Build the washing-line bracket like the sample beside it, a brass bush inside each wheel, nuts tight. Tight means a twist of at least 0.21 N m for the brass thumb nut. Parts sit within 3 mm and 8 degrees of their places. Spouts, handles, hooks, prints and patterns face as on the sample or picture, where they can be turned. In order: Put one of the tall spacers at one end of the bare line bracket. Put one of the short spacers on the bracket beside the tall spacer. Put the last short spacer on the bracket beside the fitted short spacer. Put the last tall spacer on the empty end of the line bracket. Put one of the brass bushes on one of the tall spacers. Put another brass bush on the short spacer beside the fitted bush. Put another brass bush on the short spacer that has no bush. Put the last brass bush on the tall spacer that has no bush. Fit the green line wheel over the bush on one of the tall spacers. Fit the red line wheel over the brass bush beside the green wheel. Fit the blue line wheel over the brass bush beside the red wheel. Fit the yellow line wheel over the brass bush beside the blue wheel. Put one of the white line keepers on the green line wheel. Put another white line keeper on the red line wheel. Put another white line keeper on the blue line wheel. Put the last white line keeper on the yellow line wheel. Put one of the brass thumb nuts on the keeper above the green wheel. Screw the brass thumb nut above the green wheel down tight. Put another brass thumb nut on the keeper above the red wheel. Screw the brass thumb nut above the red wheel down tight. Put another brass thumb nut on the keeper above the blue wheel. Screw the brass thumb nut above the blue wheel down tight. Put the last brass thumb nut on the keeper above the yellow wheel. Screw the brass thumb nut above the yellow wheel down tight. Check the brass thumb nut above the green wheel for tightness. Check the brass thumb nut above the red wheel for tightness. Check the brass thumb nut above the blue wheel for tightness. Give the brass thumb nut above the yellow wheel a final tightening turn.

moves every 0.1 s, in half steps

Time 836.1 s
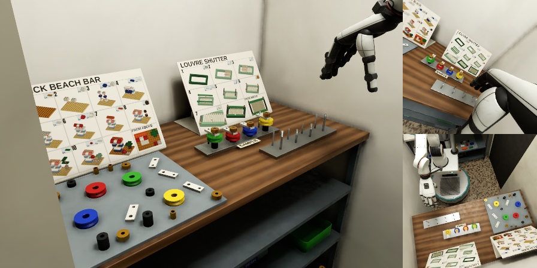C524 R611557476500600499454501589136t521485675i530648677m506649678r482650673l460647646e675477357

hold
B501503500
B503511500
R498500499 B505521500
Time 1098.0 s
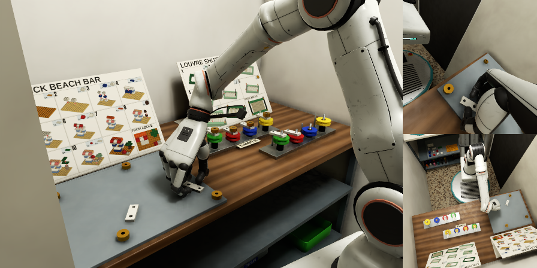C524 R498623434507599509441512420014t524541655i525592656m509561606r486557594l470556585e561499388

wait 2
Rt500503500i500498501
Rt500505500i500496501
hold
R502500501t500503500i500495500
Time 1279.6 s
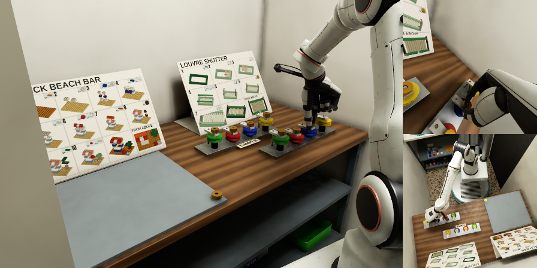C524 R604607517500600499566500575009t520545677i525588678m509563599r486559588l469558580e587499395

Rt502500500i497500500
Rt500496500i499503500
Rt500496499i500504499
Rt496497499i505503499
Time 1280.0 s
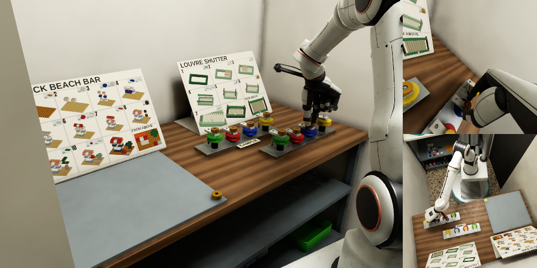C524 R604606517500600499566500575013t522542677i522591678m509563599r486559588l469558580e587499395

R501500498t489501500i511500500
Rt483506500i515495500
Rt485509500i514492500
Rt493509500i507491500
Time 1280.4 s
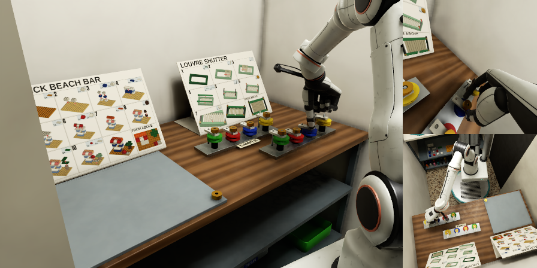C524 R604607517500600499566500575008t505546677i538587678m509563599r486559588l469558580e587499395

Rt502510499i499490499
Rt508511499i494489498
Rt510508500i494492498
hold
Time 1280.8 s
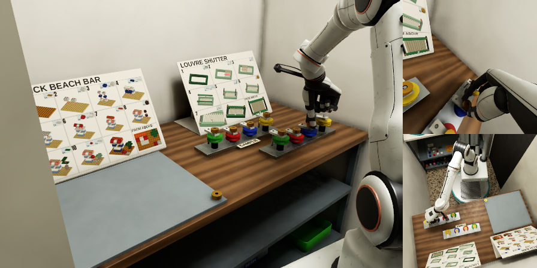C524 R604607517500600499566500575000t506552677i537580678m509563599r486559588l469558580e587499395

Rt510506499i496494498
Rt511506498i495494497
Rt512506497i494494496
Rt512507497i492494496
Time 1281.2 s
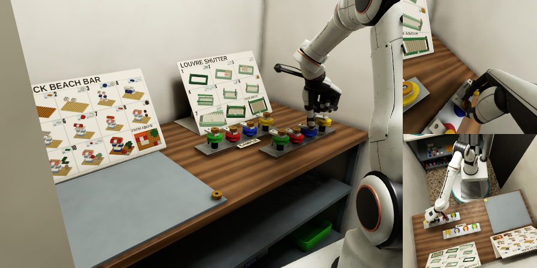C524 R604607517500600499566500575003t510549677i534584678m509563599r486559588l469558580e587499395

Rt513508497i493493497
Rt512510497i494491497
R499496497t510511497i495490497
Rt505500500i496501500
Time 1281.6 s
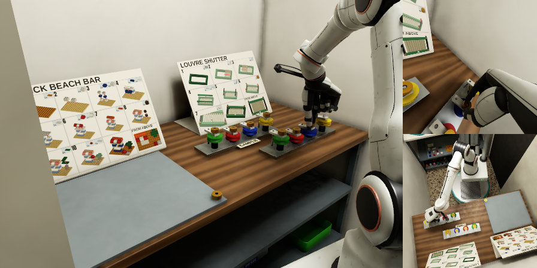C524 R604607517500600499566500575009t519545677i524587678m509563599r486559588l469558580e587499395

Rt503498500i498503500
Rt502496500i500505500
Rt498497500i502503500
Rt491499500i508501500
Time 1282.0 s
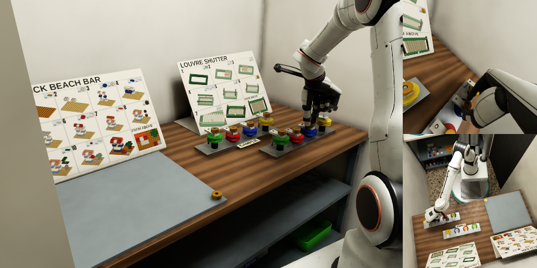C524 R604607517500600499566500575014t522542677i523592678m509563599r486559588l469558580e587499395

Rt485504500i514496500
Rt484508500i516492500
Rt490509499i510492499
Rt499510499i502491499
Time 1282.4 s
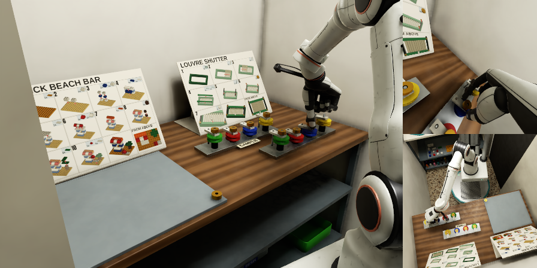C524 R604607517500600499566500575005t504548677i540585678m509563599r486559588l469558580e587499395

Rt506511499i495490498
Rt509511499i494489498
Rt509507500i495493498
Rt510506499
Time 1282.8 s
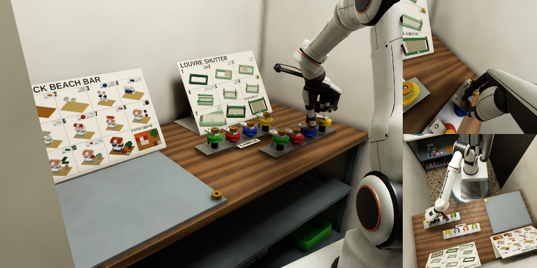C524 R604607517500600499566500575000t506552677i537581678m509563599r486559588l469558580e587499395

Rt511506499i495494497
Rt512506498i494494497
Rt513506498i492494497
Rt513508497i492493496
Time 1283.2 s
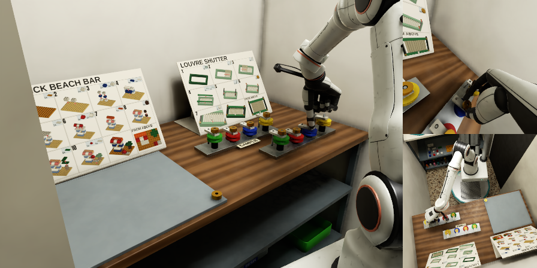C524 R604607517500600500566500575004t510548677i532585678m509563599r486559588l469558580e587499395

Rt513509497i493491496
Rt512511497i495490497
Rt510512497i497489497
Rt504499500i497501500
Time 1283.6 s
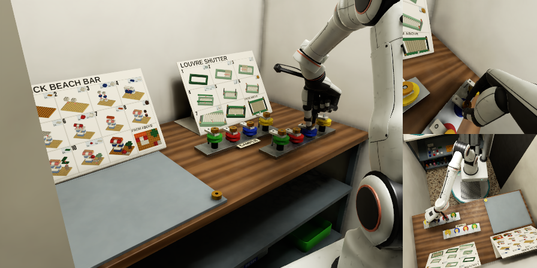C524 R604607517500600499566500575009t520545677i523588678m509563599r486559588l469558580e587499395

Rt502496499i499504499
Rt500496499
Rt494498500i505502500
Rt487502500i512498500
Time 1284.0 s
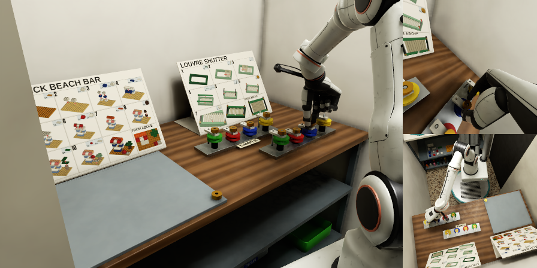C524 R604607517500600499566500575015t520541677i524592678m509563599r486559588l469558580e587499395

Rt483507500i516494500
Rt486508500i513492500
Rt495509500i505492500
Rt504510499i498490498
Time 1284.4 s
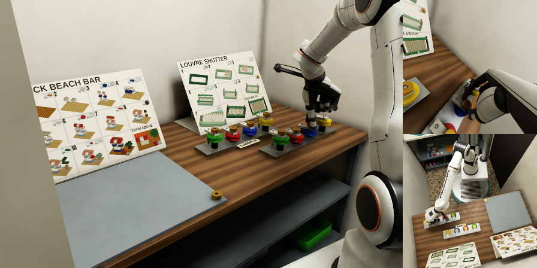C524 R604607517500600499566500575003t503549677i540584678m509563599r486559588l469558580e587499395

Rt509512498i494489497
Rt510507499i495492498
Ri495493498
Rt510506499i495493497
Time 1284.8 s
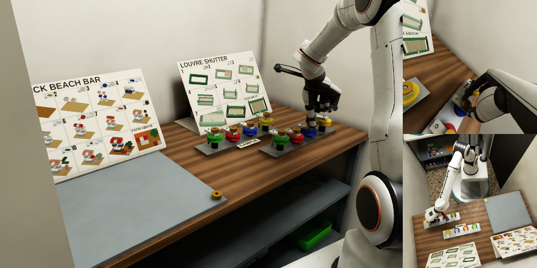C524 R604607517500600499566500575000t506552677i537582678m509563599r486559588l469558580e587499395

Rt511506499i494493497
Rt513506498i493494497
Rt514507498i493493497
Rt514509497i493492496
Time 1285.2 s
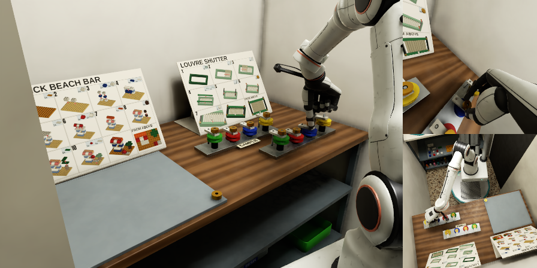C524 R604607517500600500566500575006t512547677i530586678m509563599r486559588l469558580e587499395

Rt512510497i494491497
Rt511511497i496490497
Rt505500500i497500500
Rt502497500i498503500
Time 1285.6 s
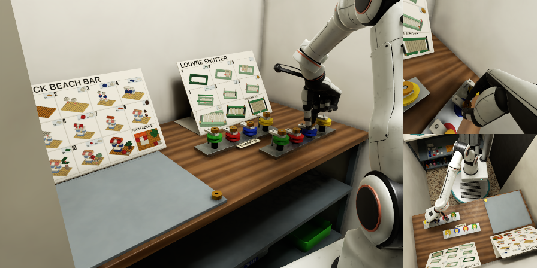C524 R604607517500600499566500575009t522545677i523589678m509563599r486559588l469558580e587499395

Rt501496499i499504499
R501500498t497497499i503503499
Rt490500500i509500500
Rt484505500i515496500
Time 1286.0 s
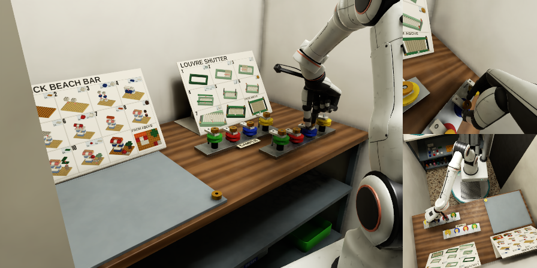C524 R604607517500600499566500575015t518542677i526592678m509563599r486559588l469558580e587499395

Rt484508500i515492500
Rt491509500i508492500
Rt500510500i500491499
Rt508511499i495489498
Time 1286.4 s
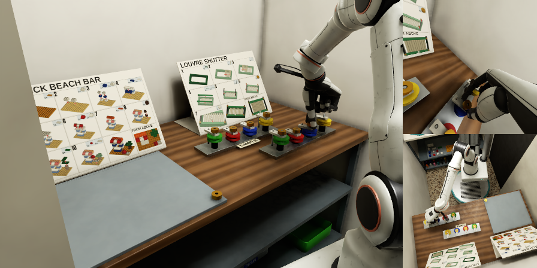C524 R604607517500600499566500575000t503551677i540583678m509563599r486559588l469558580e587499395

Rt509511498i494489497
Rt510507499i496493498
Rt510506499i495493497
Rt512506499i495494497
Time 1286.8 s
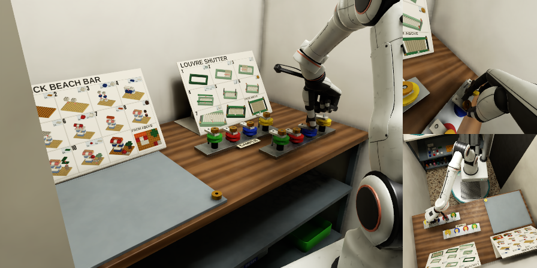C524 R604607517500600500566500575000t506552677i537582678m509563599r486559588l469558580e587499395

Rt513506498i494494497
Rt514507498i493493497
Rt514508497i493492497
Rt513510497i493491497
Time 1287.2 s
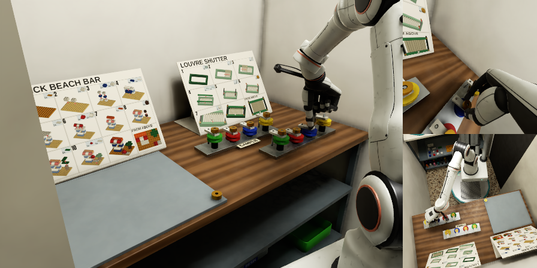C524 R604607517500600500566500575007t514546677i529586678m509563599r486559588l469558580e587499395

Rt511511497i494490497
Rt509512497
Rt504499499i498502499
Rt502496499i500505499
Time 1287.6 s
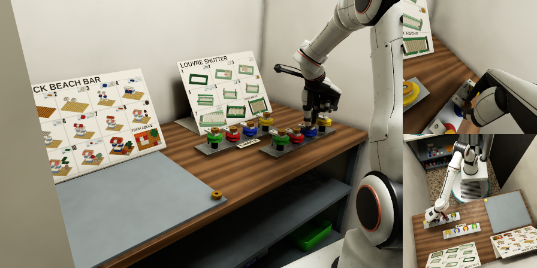C524 R604607517500600500566500575010t522545677i522588678m509563599r486559588l469558580e587499395

Rt499496500i501504500
Rt493498500i507502500
Rt486503500i513497500
Rt483508500i516493500
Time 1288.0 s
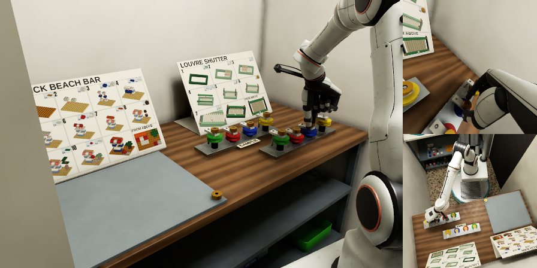C524 R604607517500600499566500575014t515542677i530591678m509563599r486559588l469558580e587499395

Rt487509500i511492500
Rt496509499i503491499
Rt505511499i496490498
Rt509511499i494489497
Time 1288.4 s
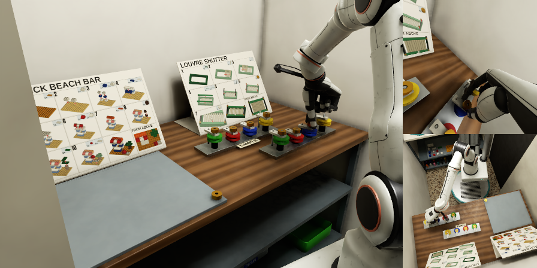C524 R604607517500600499566500575000t504552676i539581677m509563599r486559588l469558580e587499395

Rt510507500i495492498
Rt510507499i496493498
Rt511506499i495493498
Rt512506498i494494497
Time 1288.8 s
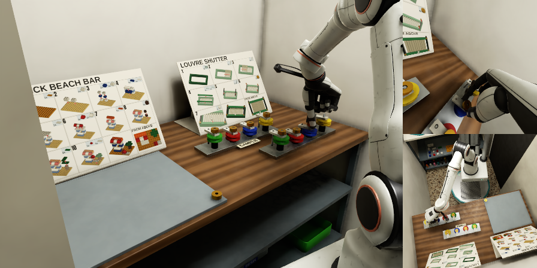C524 R604607517500600499566500575000t507551677i536582678m509563599r486559588l469558580e587499395

Rt513507498i493493497
Rt514508497i493493496
Rt513509497i493492496
Rt513511497i494491497
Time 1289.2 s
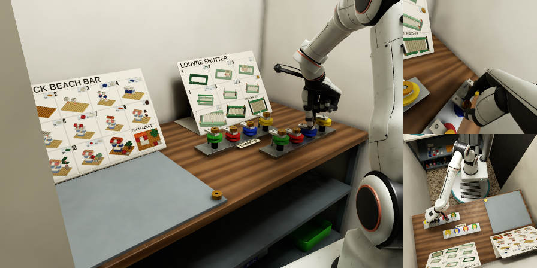C524 R604607517500600499566500575008t515546677i528587678m509563599r486559588l469558580e587499395

Ri496490497
Rt504500500i497501500
Rt502497500i499503500
Rt501496500i500504500
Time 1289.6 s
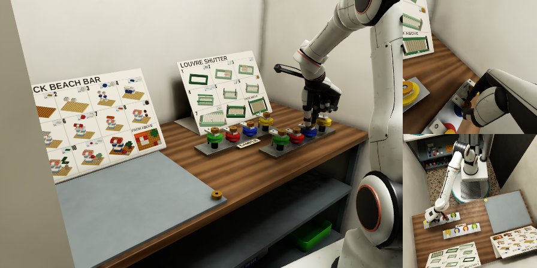C524 R604607517500600499566500575011t521544677i522590678m509563599r486559588l469558580e587499395

Rt496497499i504503499
Rt489501500i511500500
Rt483506500i515495500
Rt485509500i514492500
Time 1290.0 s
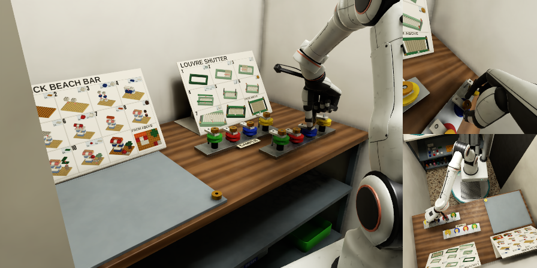C524 R604607517500600499566500575012t511543677i534591678m509563599r486559588l469558580e587499395

Rt493509499i507491499
Rt502510499i499490499
Rt508511499i494489498
Rt510508500i494492498
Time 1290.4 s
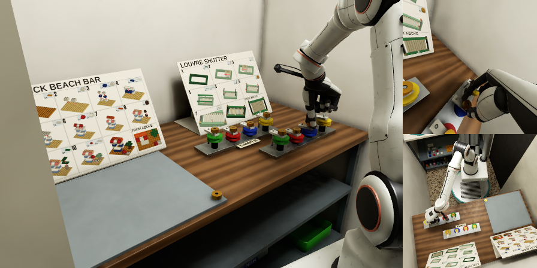C524 R604607517500600499566500575000t505552677i539581678m509563599r486559588l469558580e587499395

Rt510507499
Rt510506499i495493497
Rt511506498i494494497
Rt513506498i494494497
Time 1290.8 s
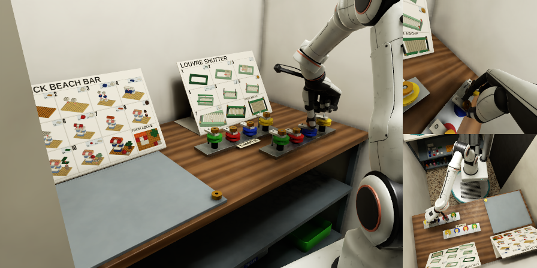C524 R604607517500600500566500575002t507550677i535583678m509563599r486559588l469558580e587499395

Rt513507498i493493497
Rt513509497i493492496
Rt513510497i494491497
Rt512511497i495490497
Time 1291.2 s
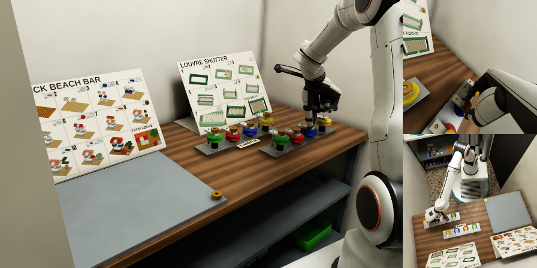C524 R604607517500600499566500575009t516545677i526588678m509563599r486559588l469558580e587499395

R499498497t506500500i496500500
Rt503498499i498502499
Rt501496499i499504499
Rt499497500i502503500
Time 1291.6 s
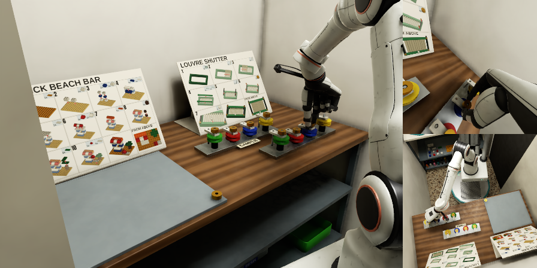C524 R604607517500600499566500575013t522543676i522591678m509563599r486559588l469558580e587499395

Rt492500500i508500500
Rt485504500i514496500
Rt484508500i516492500
Rt489509500i510492500
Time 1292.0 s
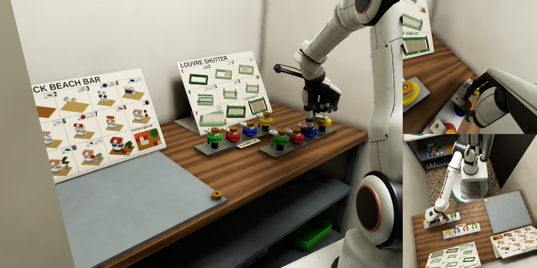C524 R604607517500600499566500575010t507545677i536588678m509563599r486559588l469558580e587499395

Rt499510500i502491499
Rt506511499i495490498
Rt509511498i494489497
Rt510507499i495493498
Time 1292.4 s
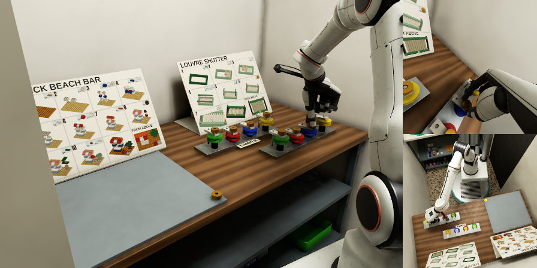C524 R604607517500600499566500575000t505553677i538581678m509563599r486559588l469558580e587499395

Rt510506499
Rt511506499i495493497
Rt511507498i494493497
Rt512508498i493493497
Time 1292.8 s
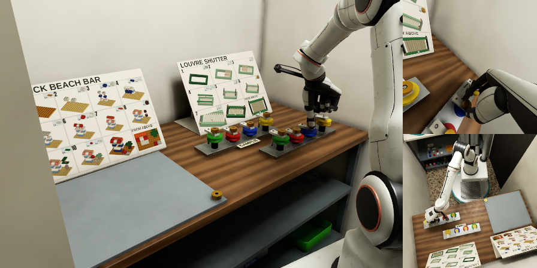C524 R604607517500600500566500575003t510549677i534584678m509563599r486559588l469558580e587499395

Rt512508497i493492496
Rt512509497i493491496
Rt511510496i494490496
Rt509511497
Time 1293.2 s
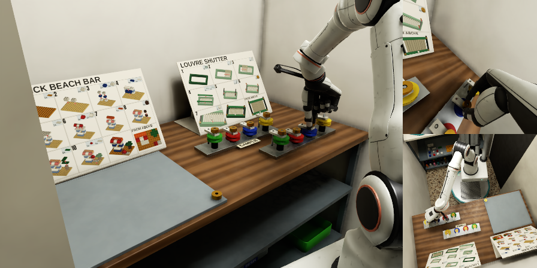C524 R604607517500600499566500575008t519546677i524587678m509563599r486559588l469558580e587499395

Rt503499500i498502500
Rt501496500i499505500
Rt500496500i501505500
Rt495497500i506502500
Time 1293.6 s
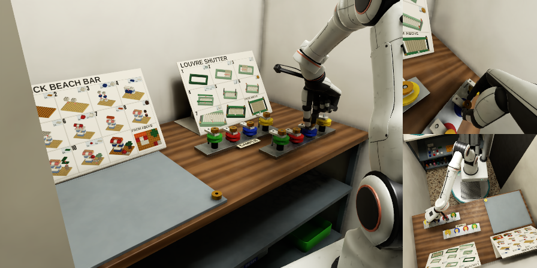C524 R604607517500600500566500575014t522542677i522591678m509563599r486559588l469558580e587499395

Rt487502500i512498500
Rt483506500i515494500
Rt486509500i513492500
Rt495509499i505492499
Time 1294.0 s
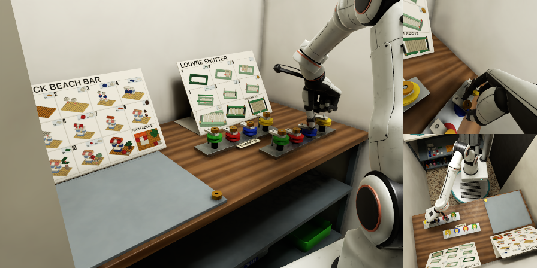C524 R604607517500600499566500575007t505547677i539587678m509563599r486559588l469558580e587499395

Rt504511499i498490498
Rt509511498i494488497
Rt510507500i495492499
Ri495493498
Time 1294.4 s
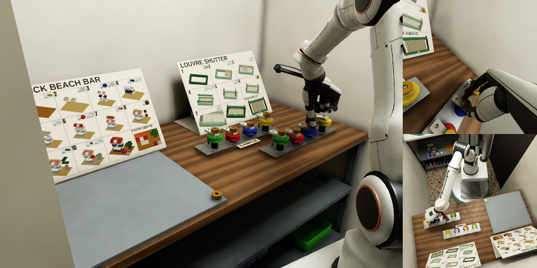C524 R604607517500600499566500575000t506553677i538581678m509563599r486559588l469558580e587499395

Rt510506499i495494497
Rt511506498i494494497
Rt512506498i493494497
Rt513507498i493493497
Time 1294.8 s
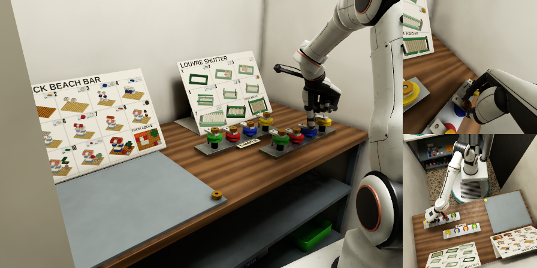C524 R604607517500600500566500575004t510549677i533585678m509563599r486559588l469558580e587499395

Rt513509497i493492497
Rt512510497i494491497
Rt511511497i496490497
Rt505500499i497500499
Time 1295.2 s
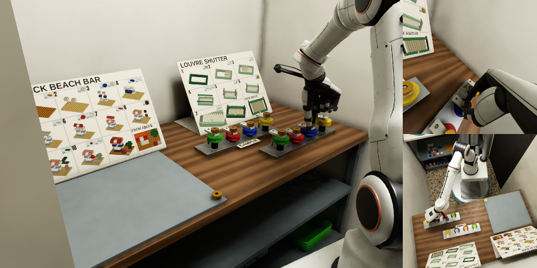C524 R604607517500600500566500575009t519545677i523588678m509563599r486559588l469558580e587499395

Rt503497499i499503499
Rt501496499i499504499
Rt497497500i503503500
R501498498t490500500i509500500
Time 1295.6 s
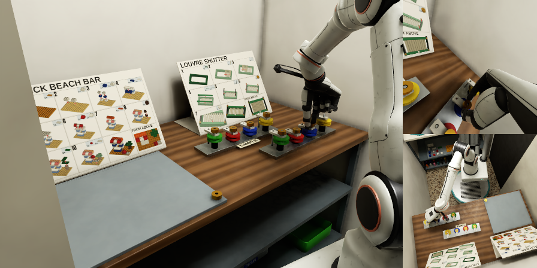C524 R604607517500600499566500575015t521542676i523592678m509563599r486559588l469558580e587499395

Rt484505500i515495500
Rt484509500i515492500
Rt491509500i508492500
Rt500510500i500491499
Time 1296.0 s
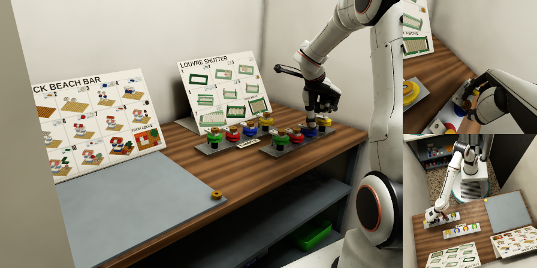C524 R604607517500600499566500575004t503549677i540585678m509563599r486559588l469558580e587499395

Rt508511499i495489498
Rt509511498i494489497
Rt510506499i495493498
Rt510506499i495493497
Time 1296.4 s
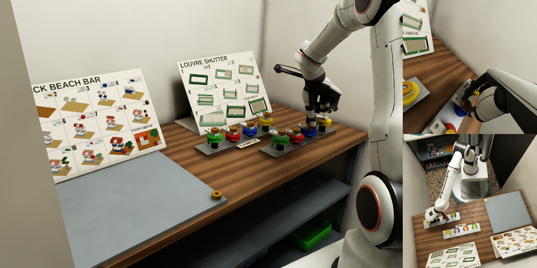C524 R604607517500600500566500575000t505553676i537581678m509563599r486559588l469558580e587499395

Rt511506499i494494497
Rt513506499i494494497
Rt513507498i493493497
Rt514508497i493492496
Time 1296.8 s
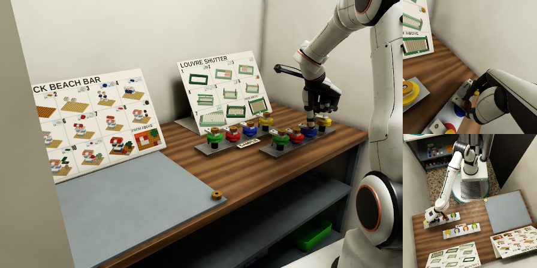C524 R604607517500600500566500575005t510548677i531586678m509563599r486559588l469558580e587499395

Rt514510497i494491497
Rt512511497i495489497
Rt509512497i497489497
Rt503498499i498501499
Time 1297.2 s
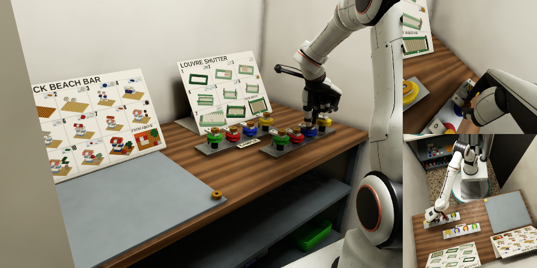C524 R605607517500600499566500575009t522546677i522588678m509563599r486559588l469558580e587499395

Rt500495499i499504499
Rt498496500i501504500
R498498499t493498500i507502500
Rt486503500i513498500
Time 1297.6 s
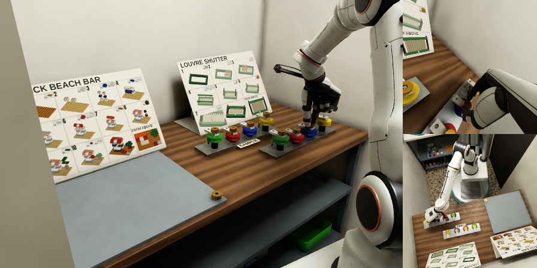C524 R604607517500600499566500575015t520541677i524592678m509563599r486559588l469558580e587499395

Rt483508500i516493500
Rt488509500i511492500
Rt497510499i504491499
Rt505511499i496490498
